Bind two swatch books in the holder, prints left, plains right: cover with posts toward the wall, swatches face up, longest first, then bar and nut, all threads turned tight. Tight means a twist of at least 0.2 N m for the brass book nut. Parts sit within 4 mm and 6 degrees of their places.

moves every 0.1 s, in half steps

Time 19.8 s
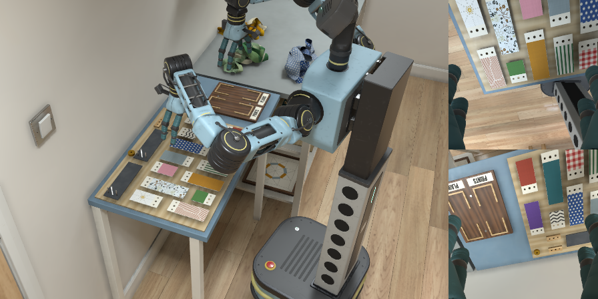C542 R514738633500600500443500418112t519434631i519566631m481566631r481434631e578696673 L471756558500600500557500582112t519566631i519434631m481434631r481566631e506722494

R503500501 L503498501
B500501503
B501504510
B503509520
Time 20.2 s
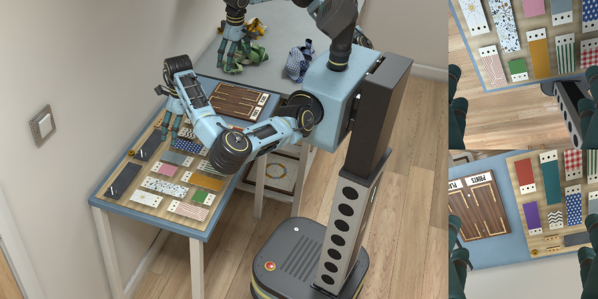C542 R513738631500600500444500417112t519434631i519566631m481566631r481434631e576696673 L471756556500600500555500583112t519566631i519434631m481434631r481566631e507722493

B505514531
R500498496 B505518541
B506521551
B507525559
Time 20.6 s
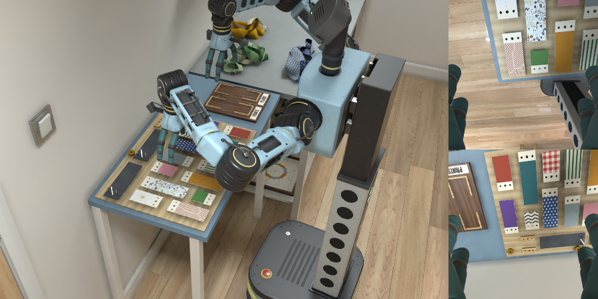C542 R501738614500600500455500411112t519434631i519566631m481566631r481434631e561696665 L468756534500600500545500590112t519566631i519434631m481434631r481566631e512722478

B508529567
B508532573
B509533578
B509535581
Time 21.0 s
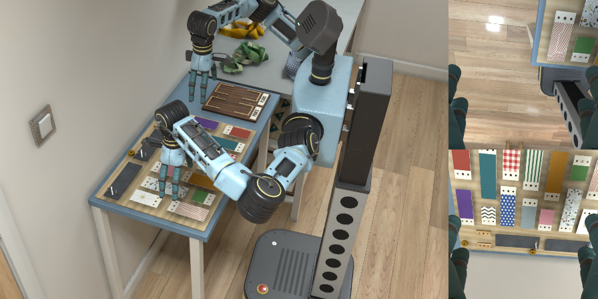C542 R486738582500600500475500403112t519434631i519566631m481566631r481434631e535696646 L471756498500600500525500597112t519566631i519434631m481434631r481566631e524722453

B509536584
B509537585
B509537585
B509536583
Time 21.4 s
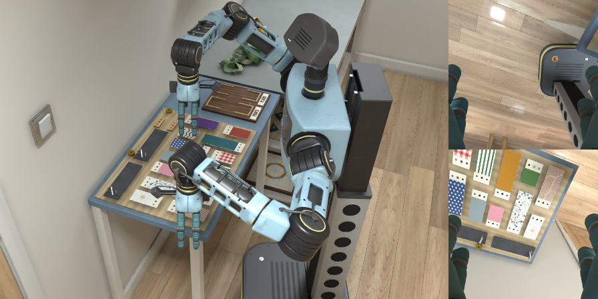C542 R478738548500600500496500400112t519434631i519566631m481566631r481434631e510696617 L481756463500600500504500600112t519566631i519434631m481434631r481566631e546722428

B509534580
B509532576
B508530570
B507527563
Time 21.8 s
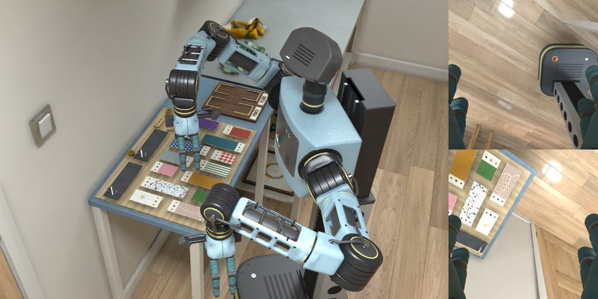C542 R478738509500600500520500402112t519434631i519566631m481566631r481434631e494696587 L502756427500600500480500598112t519566631i519434631m481434631r481566631e570722410

B507523554
B506519546
B505515536
B503511526
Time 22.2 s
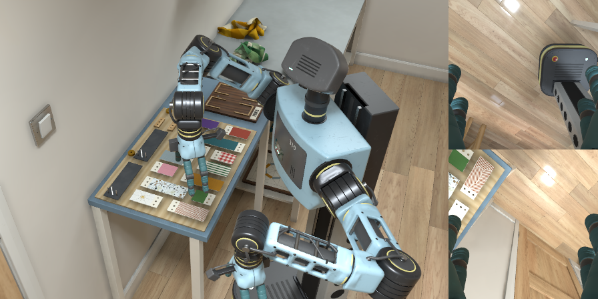C542 R482738489500600500532500405112t519434631i519566631m481566631r481434631e487696567 L515756410500600500468500595112t519566631i519434631m481434631r481566631e587722401

B502507515
hold
hold
R500500504
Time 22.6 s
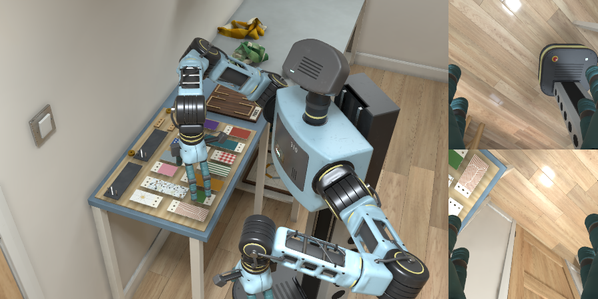C542 R482738487500600500533500406112t519434631i519566631m481566631r481434631e486696562 L517756408500600500466500594112t519566631i519434631m481434631r481566631e590722400

hold
hold
hold
hold
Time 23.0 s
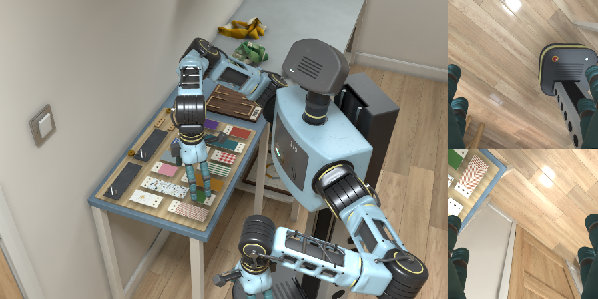C542 R483738486500600500533500406112t519434631i519566631m481566631r481434631e486696562 L517756408500600500466500594112t519566631i519434631m481434631r481566631e590722400

hold
hold
R502494503 L502492503
R501482502e501484497 L501482502e498482501
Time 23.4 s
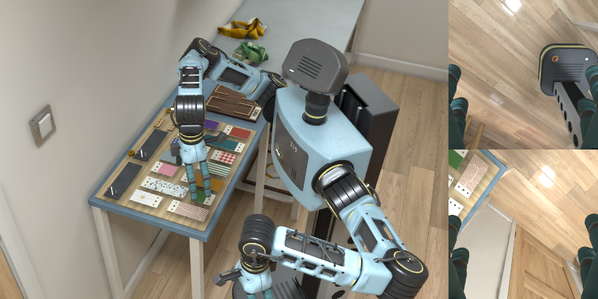C542 R482738487500600500533500406112t519434631i519566631m481566631r481434631e487696562 L517756408500600500466500594112t519566631i519434631m481434631r481566631e590722400

R501466502e501468497 L501464502e498464501
R502448503e501452497 L502448503e498450501
R502438503e501448497 L502438503e497444499
R502436503e501446497 L502436503e497442499
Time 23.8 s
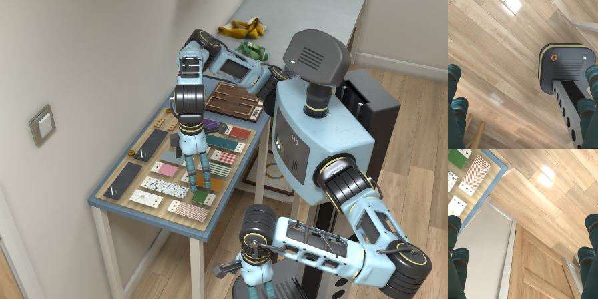C542 R482729486500600500533500406112t519434631i519566631m481566631r481434631e487689562 L517747408500600500466500594112t519566631i519434631m481434631r481566631e590715400

R502442503e500446496 L502440503e497442499
R502444503e501446497 L502442503e498442501
R502448503e501448497 L502446503e498446501
R502448503e501450497 L501448502e498448501
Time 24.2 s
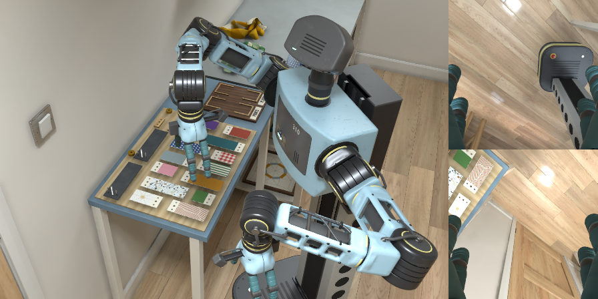C542 R482720486500600500533500406112t519434631i519566631m481566631r481434631e487680562 L517738408500600500466500594112t519566631i519434631m481434631r481566631e590706400

R502450503e499452498 L502450503e497450499
R502448503e499450498 L502450503e500448500
R500448504e499448498 L502448503e500446500
R500448504e499448498 L501446502e498446501
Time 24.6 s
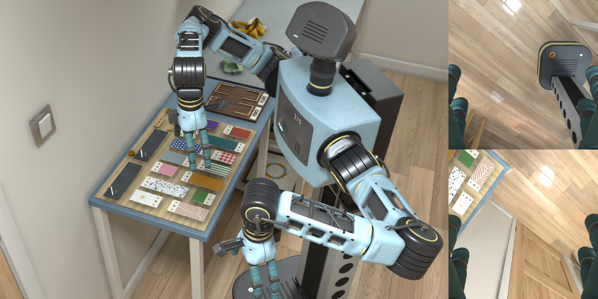C542 R482711486500600500533500406112t519434631i519566631m481566631r481434631e487671562 L517730408500600500466500594112t519566631i519434631m481434631r481566631e590697400

R502452503e499450498 L501450502e499448498
R502464503e496456498 L502462503e500456500
hold
hold
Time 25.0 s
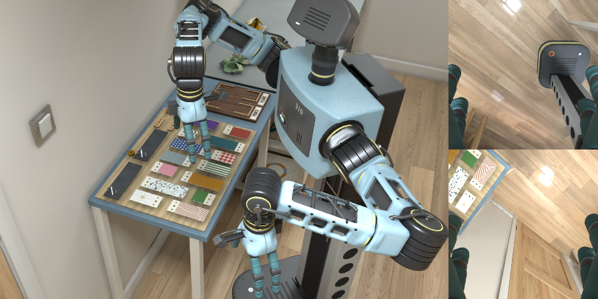C542 R482706487500600500533500406112t519434631i519566631m481566631r481434631e486664562 L517724408500600500466500594112t519566631i519434631m481434631r481566631e590690400

hold
hold
R502496503
hold
Rt500501500i500499500m500499500r500501500
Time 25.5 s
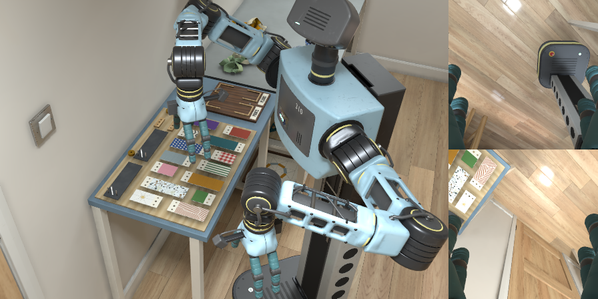C542 R482706487500600500533500406112t519434631i519566631m481566631r481434631e486664562 L517724408500600500466500594112t519566631i519434631m481434631r481566631e590690400

R499502505t500512500i500488500m500488500r500512500
R494510510500498500500
R485526522500494500500t500511499i500489499m500489499r500511499
R474544536500490500500t500511499i500490499m500490499r500510499
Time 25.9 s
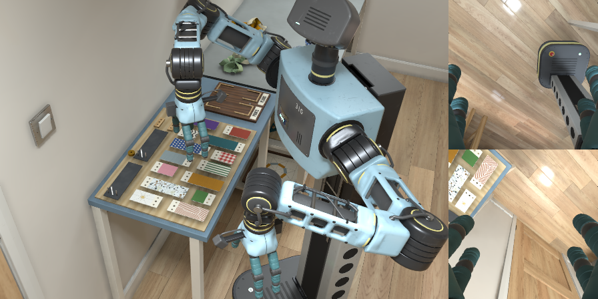C542 R481708488500600500535500406090t519448631i519553631m481553631r481447631e486664563 L517724408500600500466500594112t519566631i519434631m481434631r481566631e590690400

R462560550500486500500t500512500i500489500m500489500r500511500
R451574560500482500500t500505501i500493501m500493501r500507501
R447582568500480500500t500517499i500474498m500474498r500526498e470540564
R444586571500478500500t500506500i500492500m500492500r500508500e473540566
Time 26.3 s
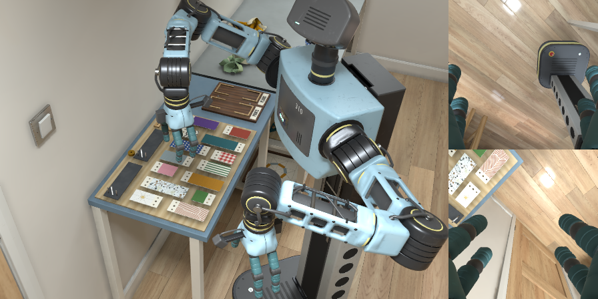C542 R473721498500600500545500411057t519463631i519536631m481536631r481464631e480670573 L517724408500600500466500594112t519566631i519434631m481434631r481566631e590690400

R443586574500478500500t500519497i500473495m500473495r500527495e478542566
R442586572500478500500t500493500i500509500m500509500r500491500e481546564
R442586572500478500500e485546559
R442588572500478500500
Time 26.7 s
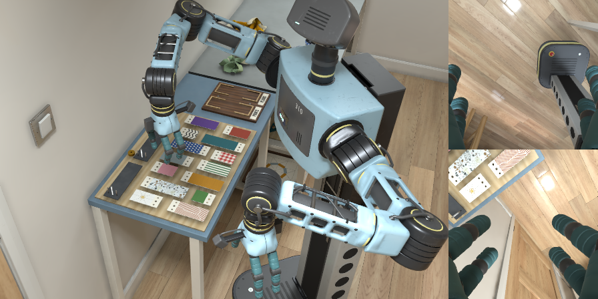C542 R463735509500600500556499417062t519460631i519537631m481537631r481463631e477678584 L517724408500600500466500594112t519566631i519434631m481434631r481566631e590690400

R442588572501478502500
R441588573501478502500
R441586573501478502500
R442586572501478502500
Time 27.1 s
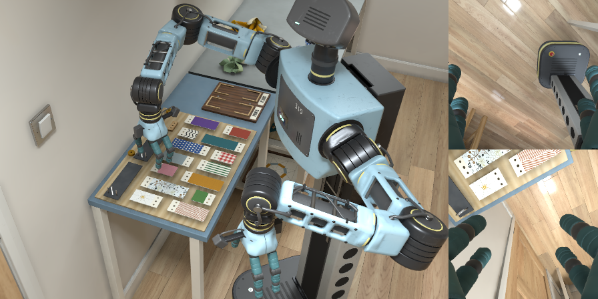C542 R453750521501600500566499425068t519458631i519542631m481542631r481458631e476686593 L517724408500600500466500594112t519566631i519434631m481434631r481566631e590690400

R442586572501478502500e501538538
R442586572501478502500e503534533
R442586572500478500500
R442586572500478500500
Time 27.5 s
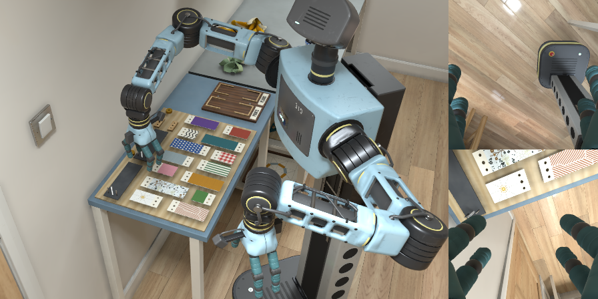C542 R443765533501600500576499435068t519458631i519542631m481542631r481458631e476693600 L517724408500600500466500594112t519566631i519434631m481434631r481566631e591690400

R442588572498478501500
R441588573499478503500
R442588572499478503500
R441586571501478502500
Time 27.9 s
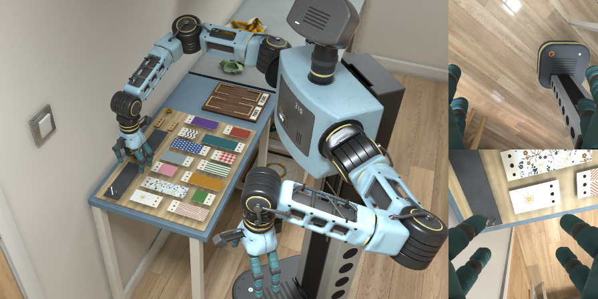C542 R433780545501600500584499445068t519458631i519542631m481542631r481458631e477700603 L517724408500600500466500594112t519566631i519434631m481434631r481566631e591690400

R441586571501478502500e496540493
R441586571499478503500e496538489
R444586567499480503500
R449586559499482503500
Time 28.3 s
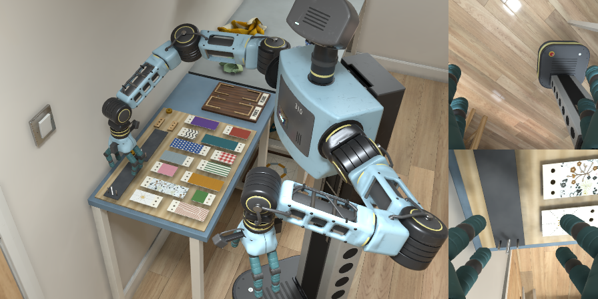C542 R423795557501600500590499456068t519458631i519542631m481542631r481458631e476707602 L517724408500600500466500594112t519566631i519434631m481434631r481566631e590690400

R459582549499484503500
R470574536499488503500
R482558522
R492542509
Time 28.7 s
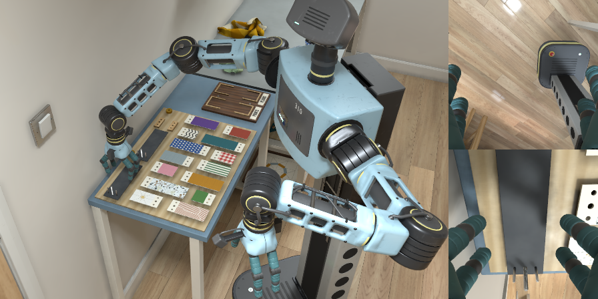C542 R418808563501600500593499462068t519458631i519542631m481542631r481458631e476715598 L517724408500600500466500594112t519566631i519434631m481434631r481566631e590690400

R498524504
R500510500501500502500
hold
hold
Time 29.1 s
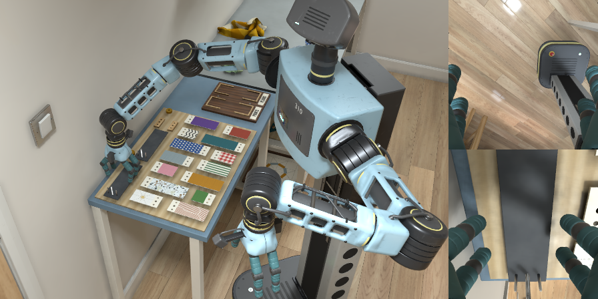C542 R418810563500600500593500462068t519458631i519542631m481542631r481458631e476717596 L517724408500600500466500594112t519566631i519434631m481434631r481566631e590690400

R503498501
hold
R503498501
Re507516505
Re512534509
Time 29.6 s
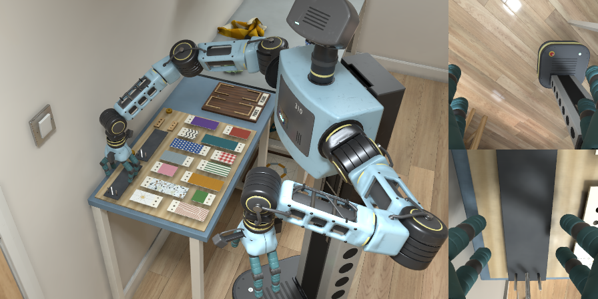C542 R418810563500600500593500462068t519458631i519542631m481542631r481458631e476718597 L517724408500600500466500594112t519566631i519434631m481434631r481566631e590690400

R503500501e519550512
Re521556509
Re522556506
Re523556500
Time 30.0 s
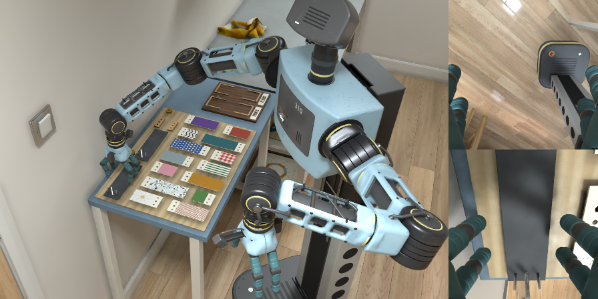C542 R418810563501600500593499462068t519458631i519542631m481542631r481458631e479726599 L517724408500600500466500594112t519566631i519434631m481434631r481566631e591690400

Re523556496
R501498502e525558488
Re527558482
Re527556478
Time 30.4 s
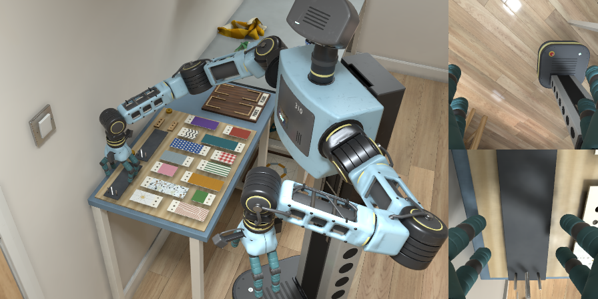C542 R418809563501600500593499462068t519458631i519542631m481542631r481458631e483735598 L517724408500600500466500594112t519566631i519434631m481434631r481566631e590690400

Re525554472
Re526552464
R503500501501500502500e526550457
Re525546451
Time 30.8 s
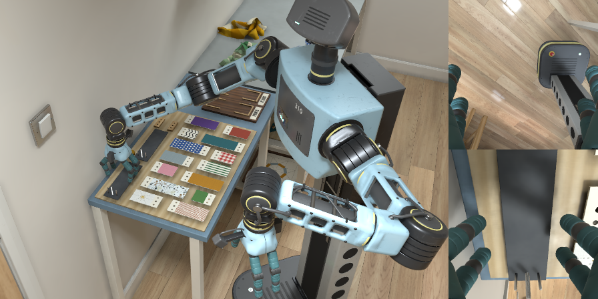C542 R418810563500600500593499462068t519458631i519542631m481542631r481458631e488744593 L517724408500600500466500594112t519566631i519434631m481434631r481566631e590690400

Re524542445
Re521536437
Re518528439
hold
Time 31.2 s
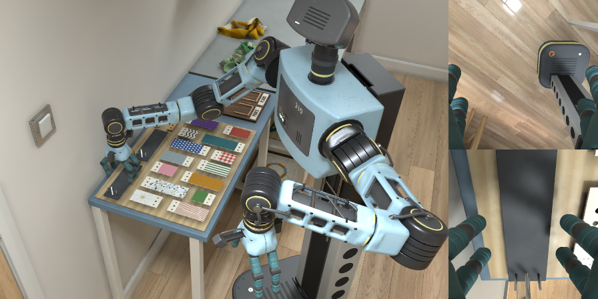C542 R418810563500600499593499462068t519458631i519542631m481542631r481458631e492751584 L517724408500600500466500594112t519566631i519434631m481434631r481566631e590690400

hold
R500498500
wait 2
Rt500501500i500499500m500499500r500501500
R503500498t500503500i500495500m500495500r500505500
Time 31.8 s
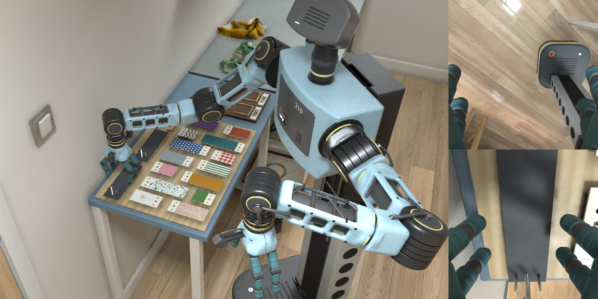C542 R418810563500600500593500462068t519458631i519542631m481542631r481458631e492752581 L517724408500600500466500594112t519566631i519434631m481434631r481566631e590690400

R504504495t500509499i500487499m500487499r500513499
R506510494t500504500i500494500m500494500r500506500
R506516494t500499500i500502500m500502500r500498500
R505524497
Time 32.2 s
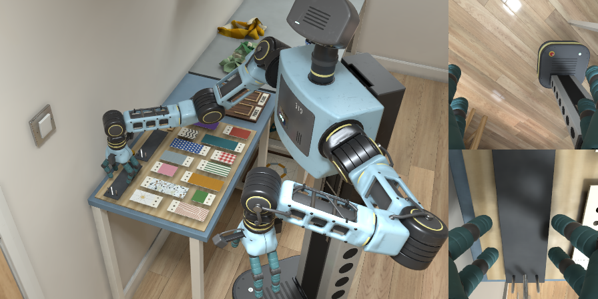C542 R418811562500600500593500462056t519463631i519535631m481535631r481465631e493752581 L517724408500600500466500594112t519566631i519434631m481434631r481566631e590690400

R502530499
R501528502
R501520502498498501500
R503512501
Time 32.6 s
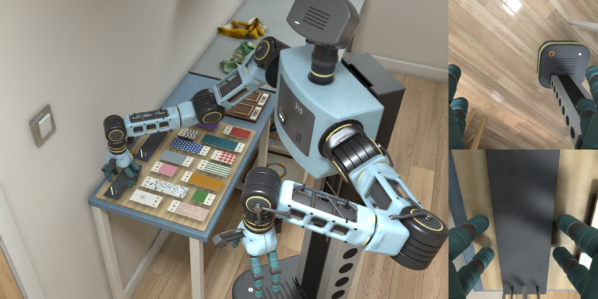C542 R418816562500600500593500463062t519461631i519539631m481539631r481461631e492752580 L517724408500600500466500594112t519566631i519434631m481434631r481566631e590690400

hold
hold
Rt500505500i500495500m500495500r500505500
hold
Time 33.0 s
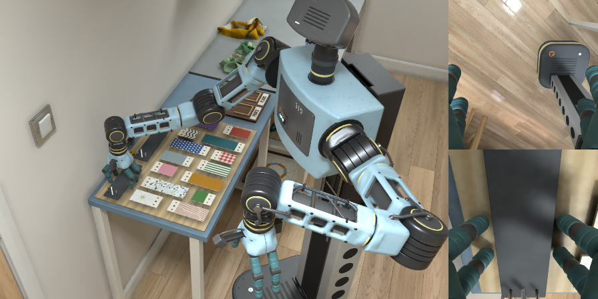C542 R418817562500600500593500463061t519462631i519538631m481538631r481462631e493752580 L517724408500600500466500594112t519566631i519434631m481434631r481566631e590690400

Rt500505500i500495500m500495500r500505500
Rt500505500i500495500m500495500r500505500
Rt500501500i500498500m500498500r500502500
Rt500506500i500489499m500490499r500510499
Rt500512498i500480496m500480496r500519496
Rt500516497i500475494m500475494r500525494
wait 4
R504496502
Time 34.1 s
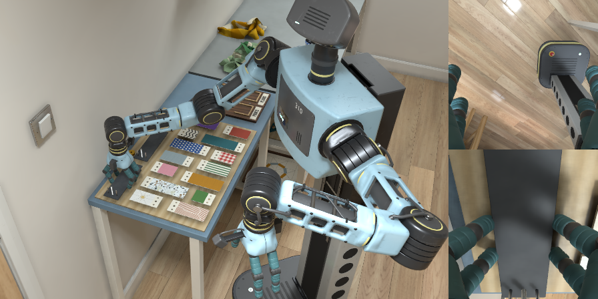C542 R418817562500600500593500463051t519467631i519533631m481533631r481467631e493752580 L517724408500600500466500594112t519566631i519434631m481434631r481566631e590690400

hold
hold
hold
R502490503
R503476505
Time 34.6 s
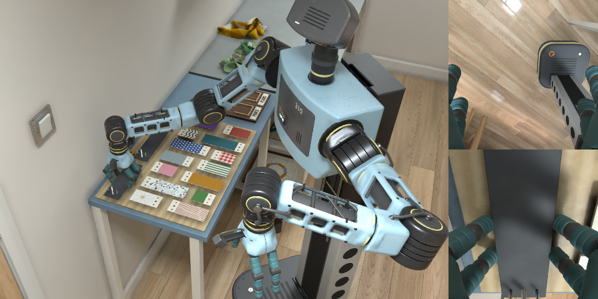C542 R419816562500600500593500463051t519467631i519533631m481533631r481467631e493753580 L517724408500600500466500594112t519566631i519434631m481434631r481566631e590690400

R511454512500504500500
R523436524500510500500e520516519
R543432547500520500500e536528535
R562438568499528498500e552536546
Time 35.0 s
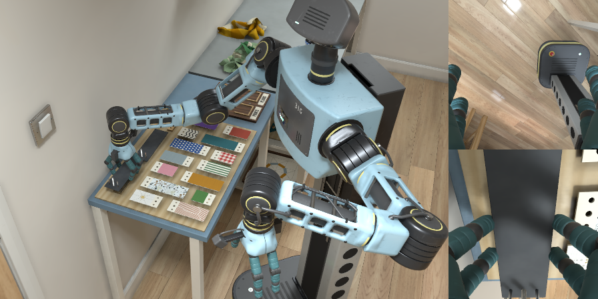C542 R421807565499600500591501459051t519467631i519533631m481533631r481467631e496755584 L517724408500600500466500594112t519566631i519434631m481434631r481566631e591690400

R583458593501538497500e572542560
R599476612500546496500e587542563
R607490623500550496500e599538563
R612496627500552496500e605532558
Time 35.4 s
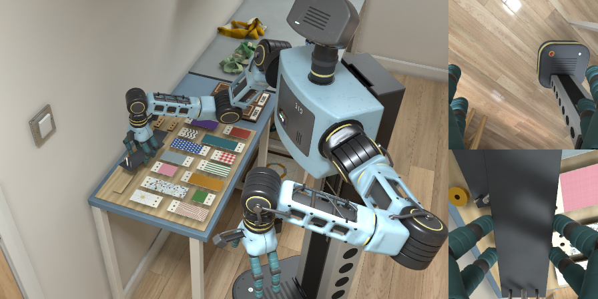C542 R436802581499600499579500438051t519467631i519533631m481533631r481467631e511763594 L517724408500600500466500594112t519566631i519434631m481434631r481566631e590690400

R613500629501554497500e606524548
R613500629501554497500e605518539
R613502629502554496500e602512529
R615502628501554495500e598508522
